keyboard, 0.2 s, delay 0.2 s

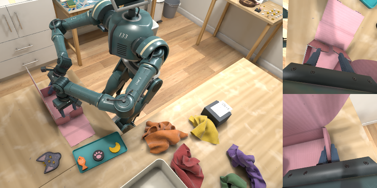R -444 948 769, -47 81 -36, -60 0 80, 9. L -290 905 606, -2 100 0, -68 -1 -74, 58. Base. Camera 985, 8 76 64, 99 -10 0

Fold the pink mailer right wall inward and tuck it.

R> a1 f8 x2 L> f1
